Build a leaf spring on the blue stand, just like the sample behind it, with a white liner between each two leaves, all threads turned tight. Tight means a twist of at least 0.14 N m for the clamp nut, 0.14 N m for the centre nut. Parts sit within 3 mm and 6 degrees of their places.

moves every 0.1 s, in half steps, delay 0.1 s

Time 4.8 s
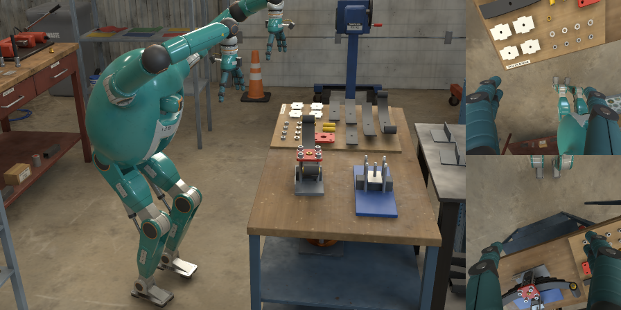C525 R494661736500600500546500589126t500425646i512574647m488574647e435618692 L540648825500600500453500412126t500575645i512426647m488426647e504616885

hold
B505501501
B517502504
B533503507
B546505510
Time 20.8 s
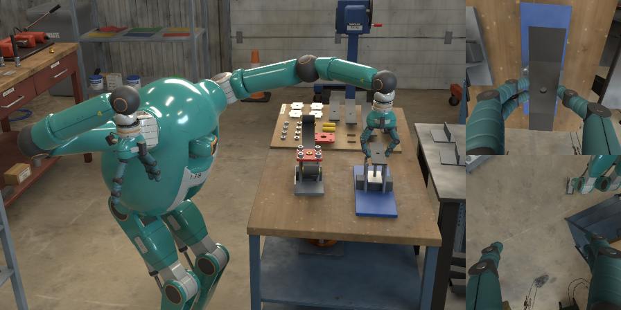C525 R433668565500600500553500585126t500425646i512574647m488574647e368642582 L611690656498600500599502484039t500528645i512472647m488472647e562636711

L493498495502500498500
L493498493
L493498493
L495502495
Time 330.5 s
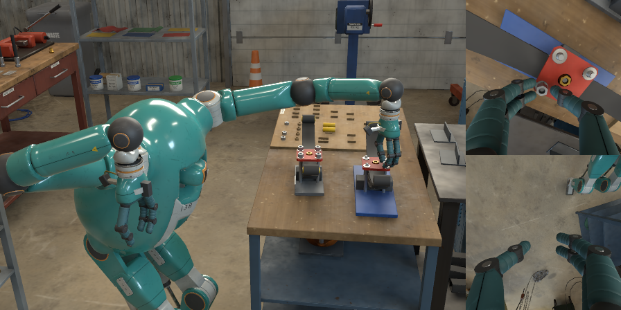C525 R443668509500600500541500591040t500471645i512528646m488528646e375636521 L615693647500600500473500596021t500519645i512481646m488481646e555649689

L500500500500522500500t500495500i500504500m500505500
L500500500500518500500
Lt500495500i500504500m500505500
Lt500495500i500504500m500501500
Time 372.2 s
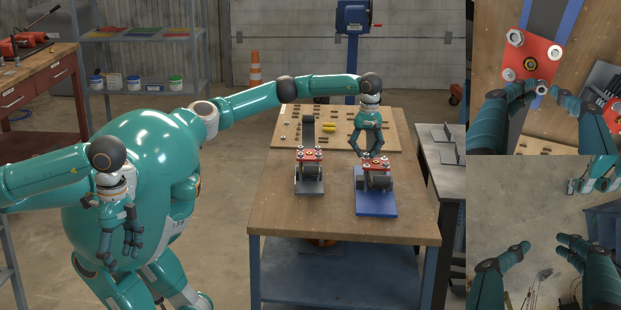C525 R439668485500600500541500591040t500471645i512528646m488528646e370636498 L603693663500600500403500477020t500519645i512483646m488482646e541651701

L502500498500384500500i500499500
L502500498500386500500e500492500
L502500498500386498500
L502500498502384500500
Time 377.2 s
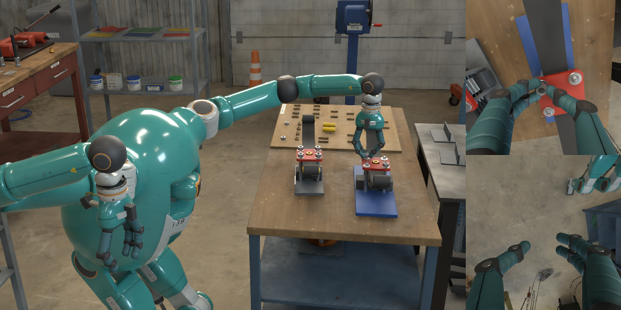C525 R439668485500600500541500591040t500471645i512528646m488528646e370635498 L604693663500600500585500447006t500512645i512488646m488489646e542650700

L498500500500604500500
L498500500500606500500
L498500502500606500500
L498500502500604500500
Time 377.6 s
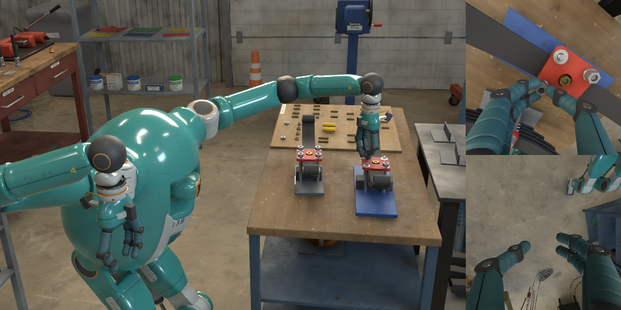C525 R439668485500600500541500591040t500471645i512528646m488528646e370635498 L604693662500600500522500402006t500512645i512488646m488489646e542651700

L498500502500604502500
L500500502500604502500e498494502
L500500502498606500500
L500500502498606500500
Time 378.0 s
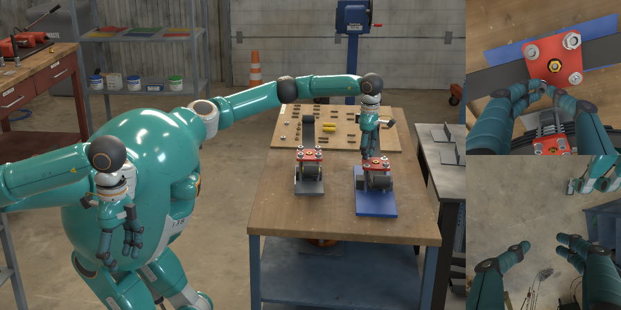C525 R439668485500600500541500591040t500471645i512528646m488528646e370635498 L603693662500600500446500416006t500512645i512489646m488489646e542650701

L500500502500604500500
L500500502500604500500
L500500502500604500500
L502500502500606500500
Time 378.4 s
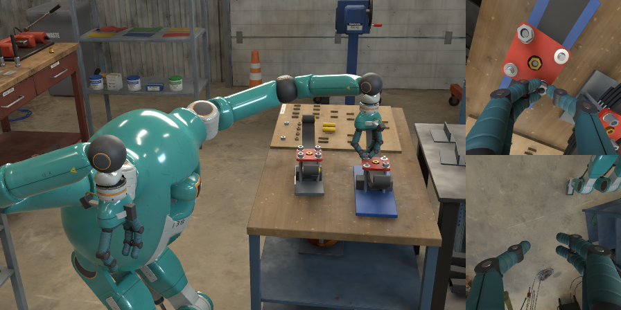C525 R439668485500600500541500591040t500471645i512528646m488528646e370636498 L603693663500600500402500479006t500512645i512489646m488489646e541650701

L502500502500598500500
L502500502500560500500
L502500500500522500500
Lt500487494i500508497m500509496
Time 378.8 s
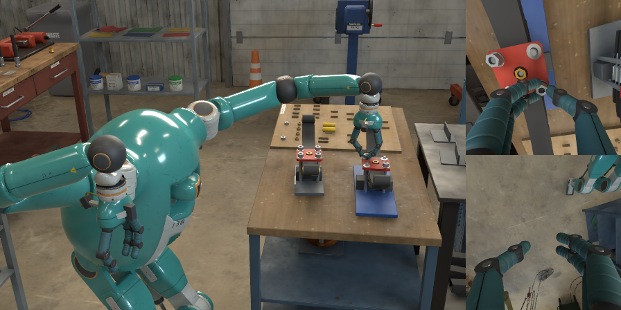C525 R439668485500600500541500591040t500471645i512528646m488528646e370636498 L603693663500600500410500543006t500512645i512489646m488489646e541651702

Lt500486493i500509496m500510495
Lt500489495i500507497m500508496
L500500500500498500500t500496498i500502499m500503499
L500500500500496500500t500501500i500499500m500499500
Lt500502500i500498500m500498500
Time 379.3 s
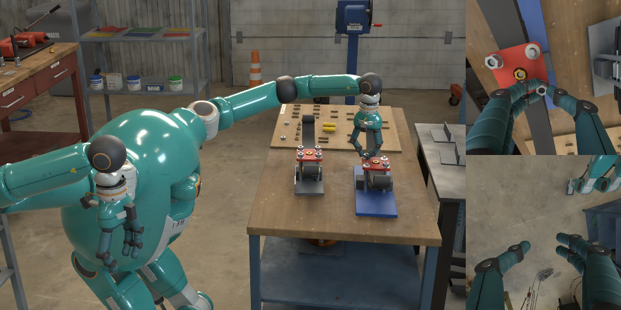C525 R439668485500600500541500591040t500471645i512528646m488528646e370636498 L603693663500600500410500544008t500513645i512488646m488489646e541651702

Lt500503500i500497500m500497500
Lt500504500i500496500m500496500
L500500500500492500500t500505500i500494500m500493500
L500500498500454500500i500494500m500494500
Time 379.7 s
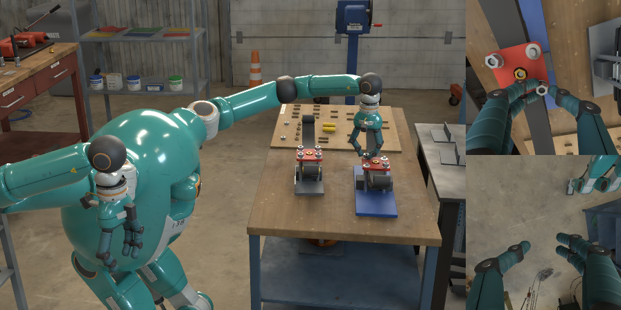C525 R439668485500600500541500591040t500471645i512528646m488528646e370636498 L603693663500600500409500542015t500517645i512484646m488485646e541651702

L500500498500412500500i500497500m500497500
L500500498500394500500
L500500498500390500500i500501500e500494500
L502500498500390500500
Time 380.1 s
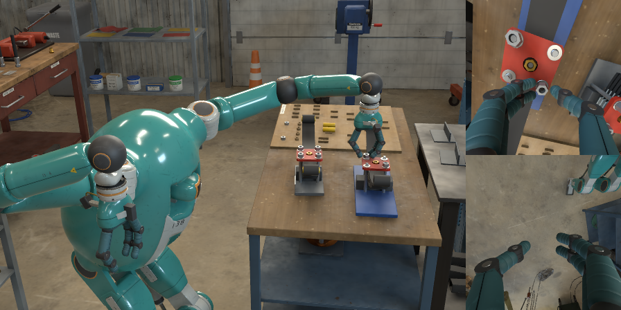C525 R439668485500600500541500591040t500471645i512528646m488528646e370636498 L603693663500600500402500480022t500520645i512480646m488481646e541651701

L502498498500388500500
L500500498500390500500
L502500498500390500500
L502500498502390500500
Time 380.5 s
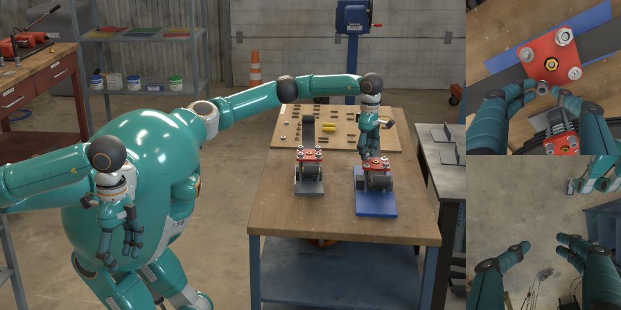C525 R439668485500600500541500591040t500471645i512528646m488528646e370636498 L603693663500600500449500414022t500520645i512481646m488481646e542650701

L502500500502390500500
L502500500500390498500
L502500500500388498500e500492502
L502500502500390500500
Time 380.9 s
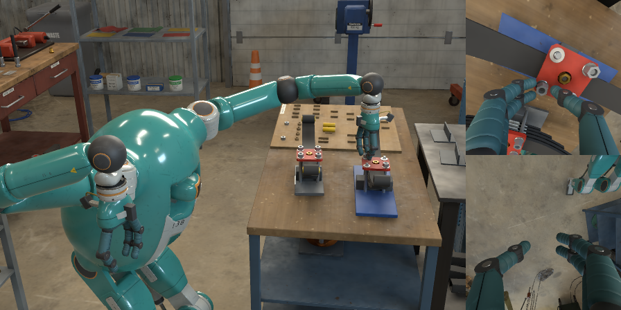C525 R439668485500600500541500591040t500471645i512528646m488528646e370636498 L604693662500600500530500405022t500520645i512481646m488481646e542651700

L502500502500390500500
L502502502502390500500
L500500502502390500500
L500500502500390500500
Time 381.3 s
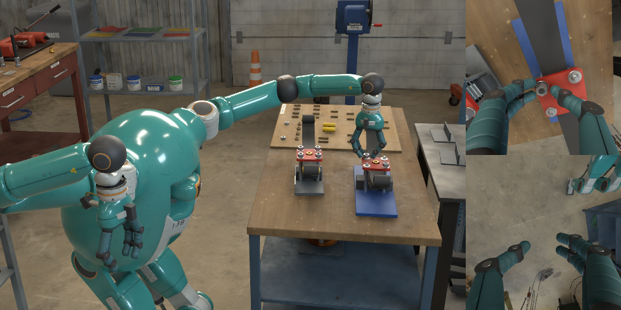C525 R439668485500600500541500591040t500471645i512528646m488528646e370636498 L604693663500600500591500458022t500520645i512481646m488481646e542650700

L500500502500390498500
L500500502500388500500
L500500502500388500500
L498500502500390500500
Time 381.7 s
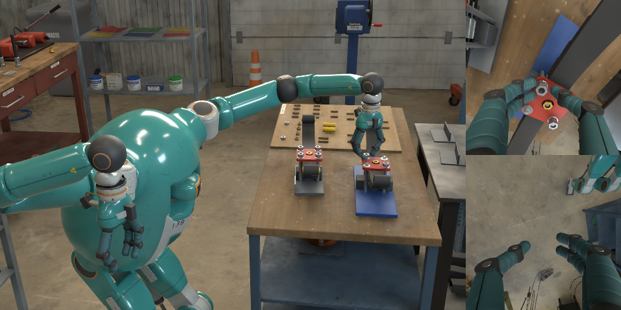C525 R439668485500600500541500591040t500471645i512528646m488528646e370636498 L604693663500600500592500539022t500520645i512481646m488481646e542650701

L498500502500390500500e500492504
L498498502500390500500
L498498500502390500500
L498502500502388500500
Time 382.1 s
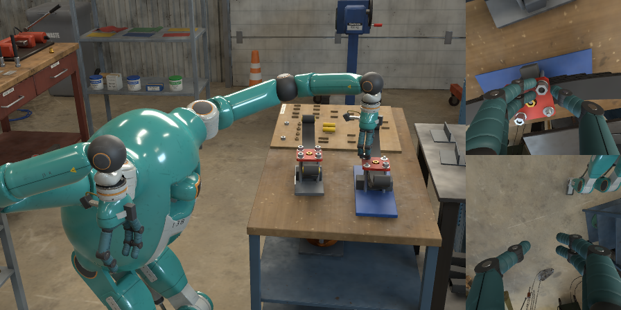C525 R439668485500600500541500591040t500471645i512528646m488528646e370635498 L604693664500600500534500594022t500520645i512481646m488481646e541649701

L500500500500396498500
L500500500500436498500
L498500500500478500500
hold
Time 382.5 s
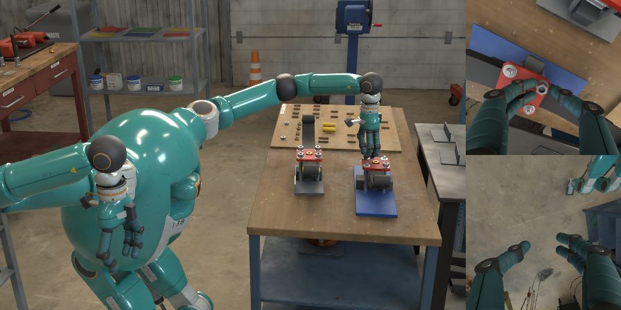C525 R439668485500600500541500591040t500471645i512528646m488528646e370635498 L604693664500600500475500597022t500520645i512481646m488481646e541649701

hold
hold
L500500500500514500500t500495500i500504500m500504500
L500500500500526500500
L500500500500520500500t500495500i500504500m500504500
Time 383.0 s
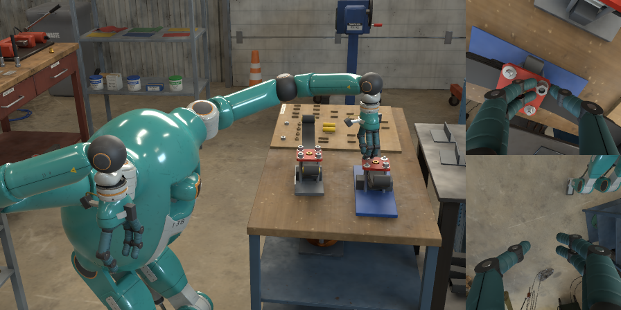C525 R439668485500600500541500591040t500471645i512528646m488528646e370635498 L604693664500600500481500598018t500517645i512483646m488483646e541649701

L500500500500508500500t500495500i500504500m500504500
Lt500495500i500504500m500504500
Lt500501500i500504500m500505500
Lt500501500i500505500m500501500
L500500500500508500500i500505500
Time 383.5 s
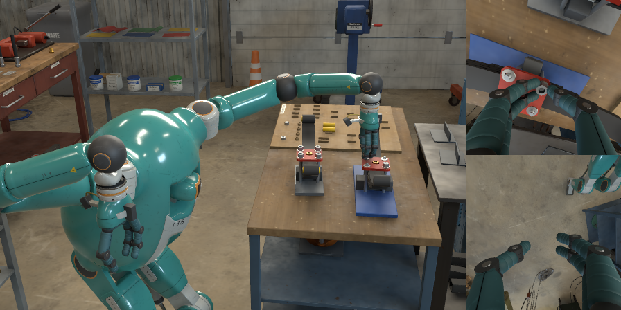C525 R439668485500600500541500591040t500471645i512528646m488528646e370635498 L604693664500600500488500599010t500514646i512487647m488486647e541649701

L500500500500546500500i500505500m500499500
L500502502500584500500t500498499i500501499m500502499
L502502500500604502500t500492497i500505498m500506498
L502500500500608502500t500487495i500509496m500511496
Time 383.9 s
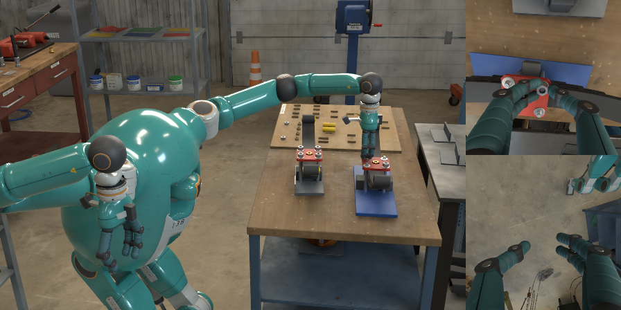C525 R439668485500600500541500591040t500471645i512528646m488528646e370635498 L604693663500600500520500598010t500515646i512489647m488486647e541649702

L502500500500608500500t500485493i500512495m500513495
L500500498500608500500e502496500
L500500498500608500500t500486493m500512495
L500500498498608500500
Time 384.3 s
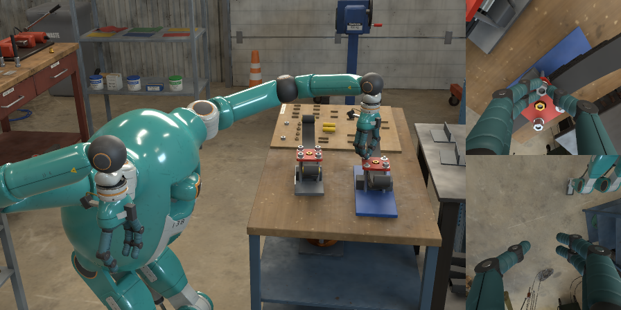C525 R439668485500600500541500591040t500471645i512528646m488528646e370636498 L604693663500600500585500553006t500513645i512491646m488488646e541650701

L500500498500610500500
L500500498500608500500
L498500498500608502500
L498500498500608502500
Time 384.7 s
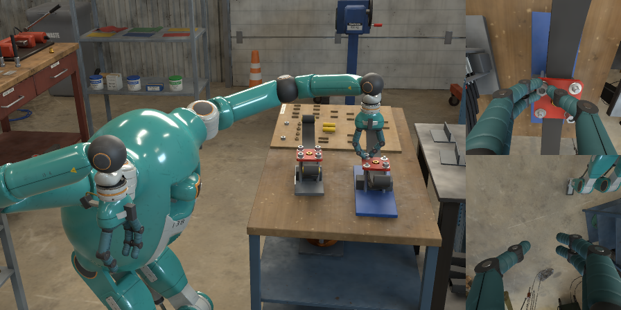C525 R439668485500600500541500591040t500471645i512528646m488528646e370636498 L604694663500600500597500474006t500513645i512491646m488489646e542650701

L498500498500608500500
L496500498500608500500
L496500498500610500500
L496500498498608500500e500494504
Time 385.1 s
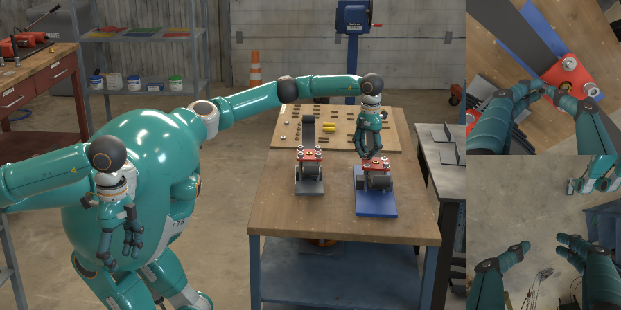C525 R439668485500600500541500591040t500471645i512528646m488528646e370636498 L604694663500600500548500412006t500513645i512491646m488489646e542651701

L496498500498608502500
L496498500500610502500
L496500500500608500500
L496500502500608500500
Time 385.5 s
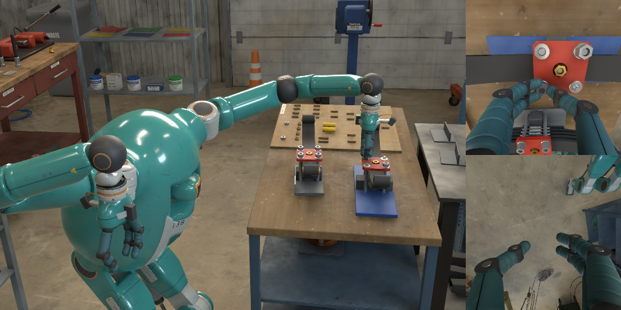C525 R439668485500600500541500591040t500471645i512528646m488528646e370636498 L604694662500600500468500405006t500513645i512491646m488489646e542650701

L496500502500608500500
L498500502500608502500
L498498502500608502500
L498500504498608500500
